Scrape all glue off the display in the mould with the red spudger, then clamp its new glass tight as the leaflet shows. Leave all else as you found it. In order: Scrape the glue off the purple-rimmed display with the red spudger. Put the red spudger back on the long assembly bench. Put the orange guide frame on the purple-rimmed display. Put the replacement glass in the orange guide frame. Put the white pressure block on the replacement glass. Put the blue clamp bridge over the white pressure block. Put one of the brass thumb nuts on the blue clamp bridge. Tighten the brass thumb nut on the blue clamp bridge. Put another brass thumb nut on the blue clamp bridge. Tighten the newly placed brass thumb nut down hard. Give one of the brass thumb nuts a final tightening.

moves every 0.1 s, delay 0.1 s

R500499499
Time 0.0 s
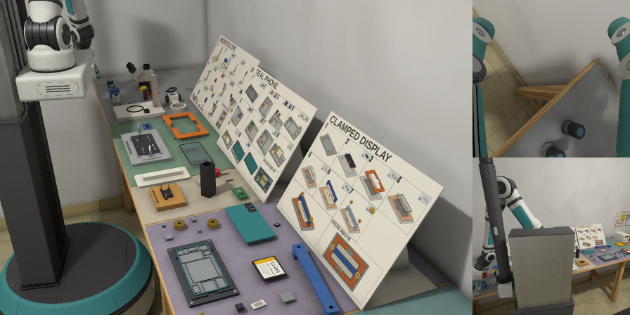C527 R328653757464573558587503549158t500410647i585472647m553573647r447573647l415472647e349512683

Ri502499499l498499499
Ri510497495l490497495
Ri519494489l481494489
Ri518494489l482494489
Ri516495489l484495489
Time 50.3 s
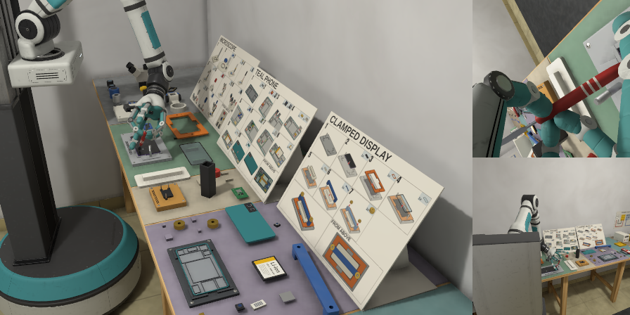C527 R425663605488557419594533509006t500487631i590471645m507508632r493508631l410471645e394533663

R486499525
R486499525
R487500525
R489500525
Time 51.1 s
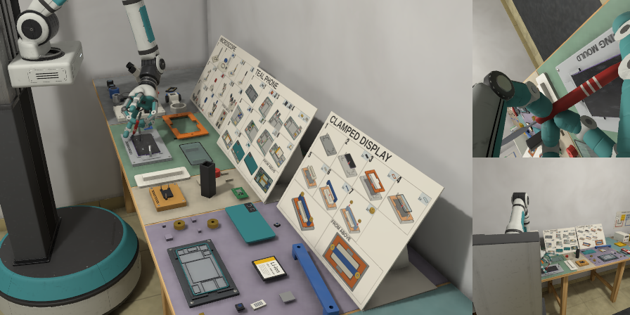C527 R415662627488557418594533509006t500487631i590471645m507508632r493508631l410471645e392529677

hold
hold
R499500499
R499500497
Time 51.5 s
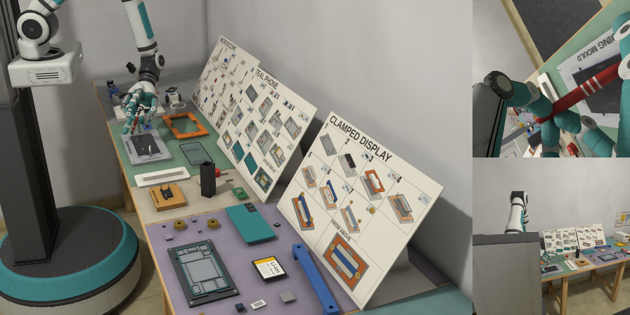C527 R414660629488557419594533509006t500487631i590471645m507508632r493508631l410471645e390528678

R504500487500501499500
R510500475499502497500
R515500462498503495500
R519500453498504493500
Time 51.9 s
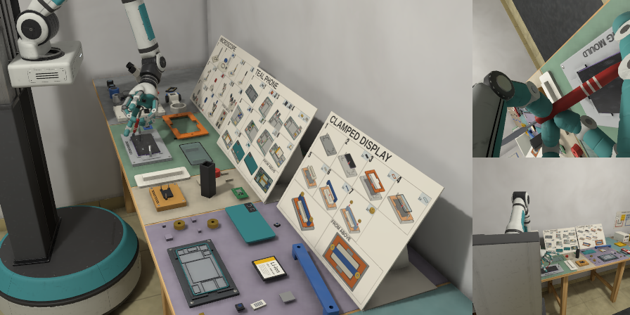C527 R417661623487557419595531507006t500487631i590471645m507508632r493508631l410471645e391529674

R518500454498504493500
R515500461498503494500m496485485r505485486
R510502476
R504504491500501498500
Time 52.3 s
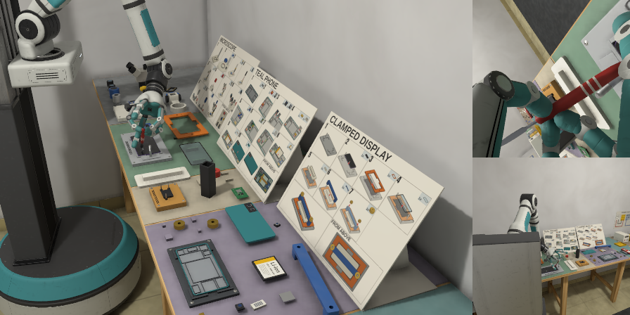C527 R425661604487556418597522500006t500487631i590471645m507508632r493508631l410471645e393532662

R498503506500500499500
R493502515
R490501521
R488500525
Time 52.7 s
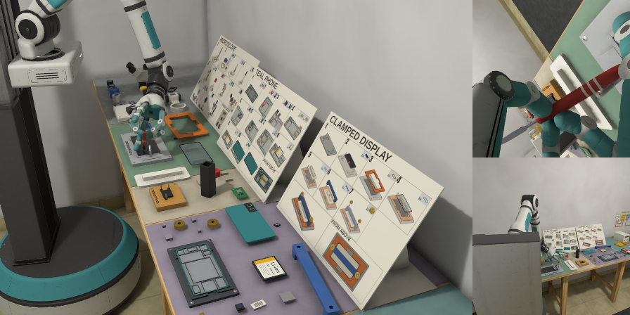C527 R425663604488556418598521500006t500487631i590471645m507508631r493509631l410471645e394533663

R487500526
R486500526
R487500526
R488500525
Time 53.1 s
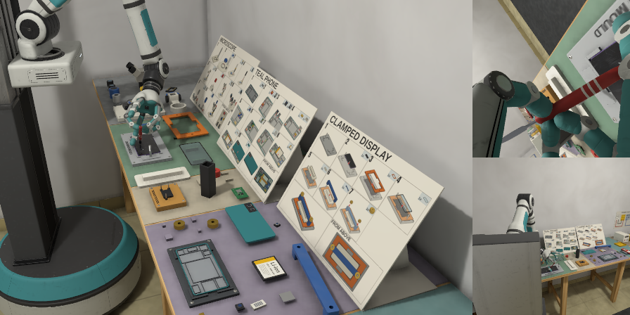C527 R419663616488556418598521500006t500487631i590471645m507508631r493509631l410471645e394532670

R490498523
R492497519
R497495507
R503494493
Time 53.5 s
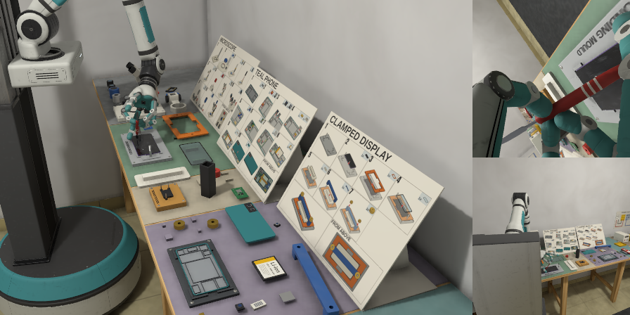C527 R415662626488556418598521500006t500488631i590471645m507508631r493509631l410471645e392530677

R510496475
R516499460
R518500453
R518500455
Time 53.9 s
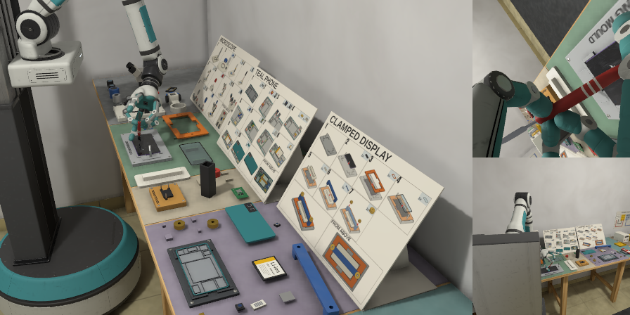C527 R419661617488556418598521500006t500488631i590471645m507508631r493509631l410471645e392530670

R514501466
R508502480
R502503494
R497504506
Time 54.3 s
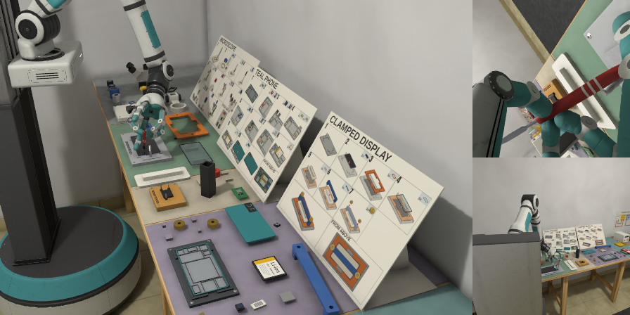C527 R426662602488556418598521500006t500488631i590471645m507508631r493509631l410471645e394533661

R493502516
R490500523
R487500526
R486500526
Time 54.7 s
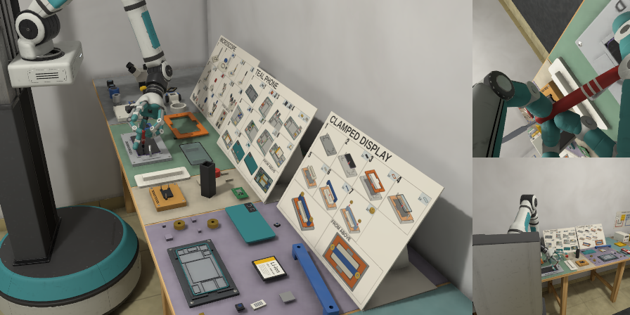C527 R424663608488556418598521500006t500488631i590471645m507508631r493509631l410471645e394533665

R487500526
R487500525
R488500525
R490499525
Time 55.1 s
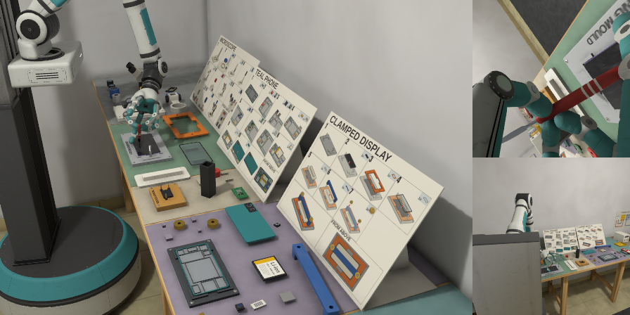C527 R418663619488556418598521500006t500488631i590471645m507508631r493509632l410471645e393531672

R492495519
R495491512
R497493505
hold
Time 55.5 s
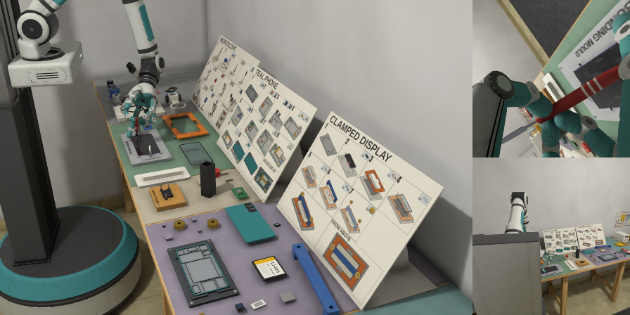C527 R415661628488556418598521500006t500488631i590471645m507508631r493509631l410471645e391529678

hold
hold
R499487499
R500475502500500499500
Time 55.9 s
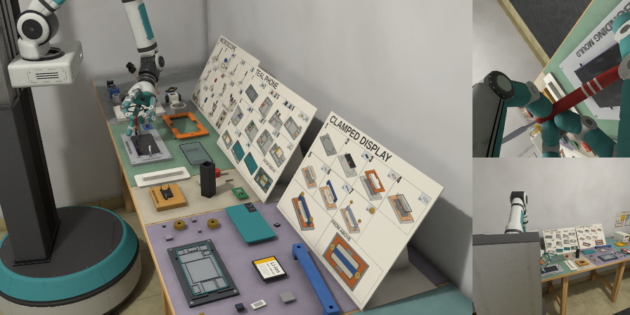C527 R414660628488555418598521500006t500488631i590471645m507508631r493509631l410471645e391529678

R503471514502500494500
R507473527504500488500
R510477541506501482500
R513480551509502478500
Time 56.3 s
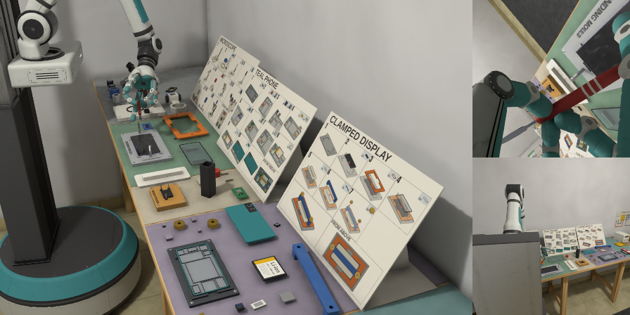C527 R417648637496560420600508501006t500488631i590471645m507508631r493509631l410471645e379519680

R515481555511502478500
R514482555513502480500
R515483555514504481500t500514491m495485486r504484485
R515482555515505483500
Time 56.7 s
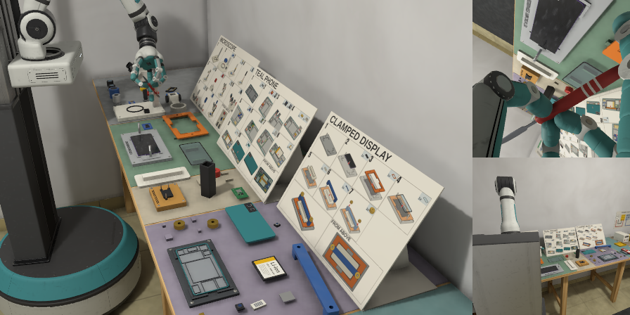C527 R424640663515571432597476496006t500488631i590471645m507508631r493509631l410471645e364510686

R515482555516506485500
R515483555517508486500
R513486556518509488500
R511489557519510490500
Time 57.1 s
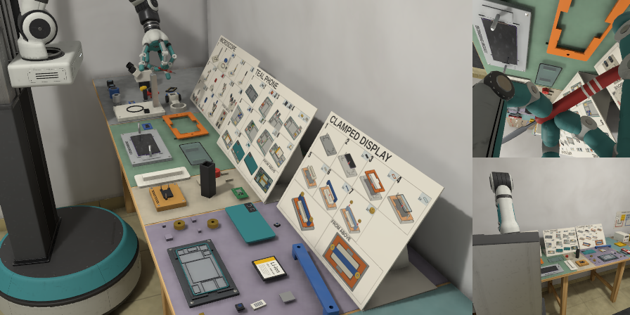C527 R430633688526581448588458477006t500488631i590471645m507508631r493508631l410471645e354507688

R508492557519513492500
R505495557519515493500
R502498558519516495500
R500501559519517498500
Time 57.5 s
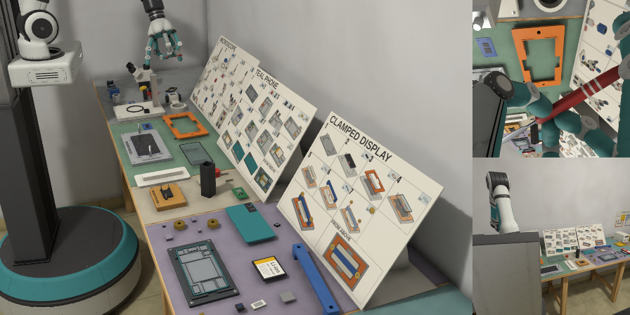C527 R433630715527590466575458449006t500488631i590471645m507508631r493508631l410471645e352507691

R499503560518519500500
R498505559517520501500
R499507558516521503500
R502509555514521504500
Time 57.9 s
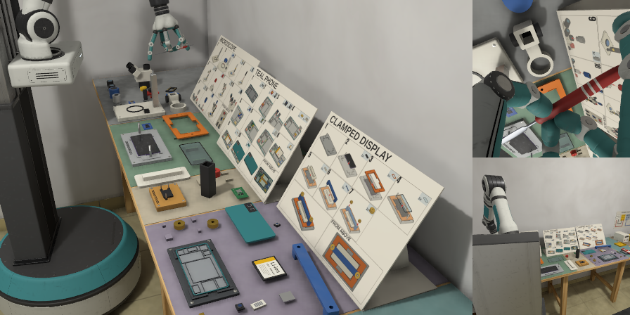C527 R432632742520597484555475420006t500488631i590471645m507508631r493508631l410471645e356510698

R507515550511520505500
R511521544509519506500
R516529538508518505500
R522535532506517504500
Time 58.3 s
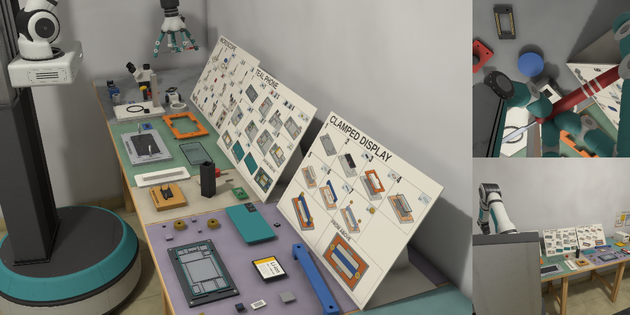C527 R435640765509599494530491405006t500488631i590471645m507508631r493508631l410471645e366519710

R527542525505514504500
R531546521504513503500
R531547518503512502500
R528545515502510502500
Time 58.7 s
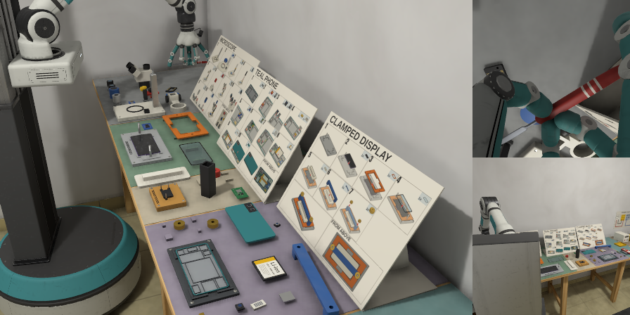C527 R447658777502600498508498400006t500488631i590471645m507508631r493508631l410471645e380536721

R521539510502507502500
R513532505502505501500
R506528502
R502526500
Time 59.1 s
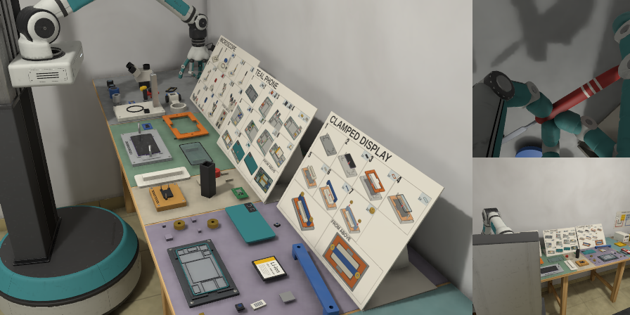C527 R455675782499600500498500400006t500488631i590471645m507508631r493508631l410471645e389554726

R501523499
R500519498
R500514498
R500509499
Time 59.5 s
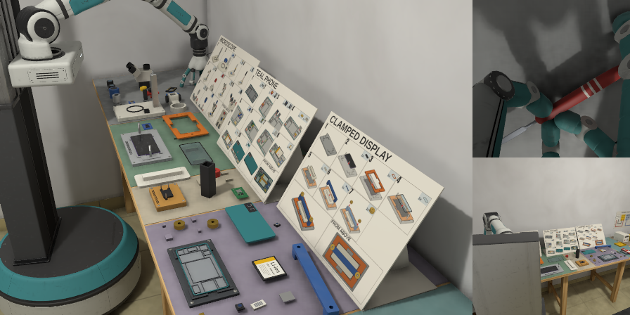C527 R455685782499600500498500400006t500488631i590470645m507508631r493508631l410471645e392562728

hold
hold
R498506498t500510494m495489490r503487490
Rt500504498m498496497r501495497l501500500
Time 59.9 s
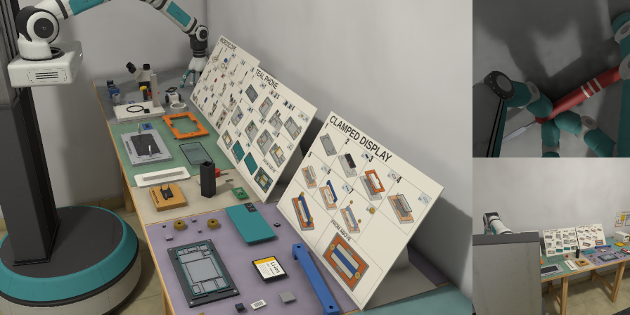C527 R456685782500600502499502400006t500488631i589471645m507508631r493508631l409471644e392563728

Rt500499500m501500500r500501500l501500500
Rm501500500
Rt500499499m501500499r499501499l500500501
Rm501501499l501500501
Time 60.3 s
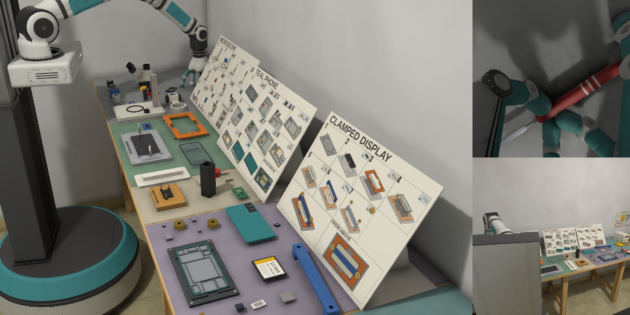C527 R456685782501600502498502400010t500486632i589471645m508509633r493510632l409471644e392562728

Rt500497499m502502499r498502499l501500501
Rt500494500i507498497m505506500r495506500l495498497
Ri512496493m504506501r496505501l489496493
Rt500498501i517494490m502504501l488495493
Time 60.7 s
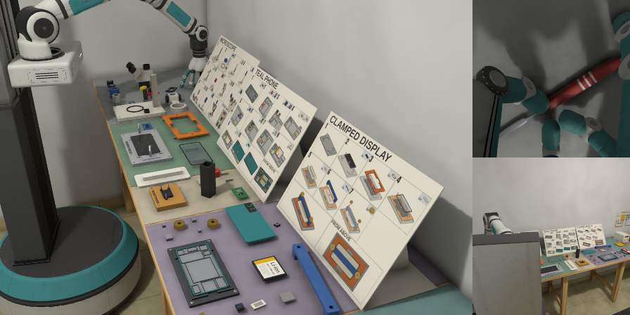C527 R456685782500600502498502400019t500481631i590471645m511513632r490513631l408471644e392562728

Rt500500501i524492483l479493484
Ri522493483r500501501l484495487
R500499499i511497490l494498495
R499491499i503499497l496499496
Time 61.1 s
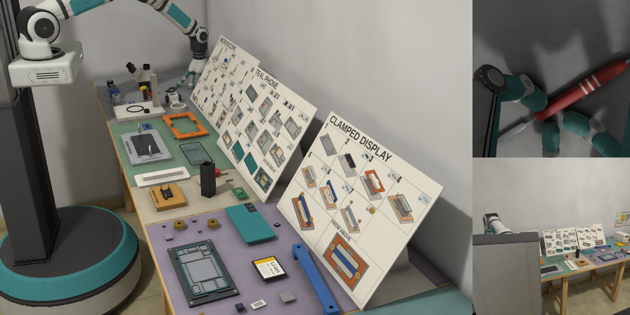C527 R456687782500600501498501400023t500480632i612463630m512516632r488516632l389464631e392564728

R498485498l500500499
R499477499i499500501
R500470499500499500500
R499466499500498500500l499500500
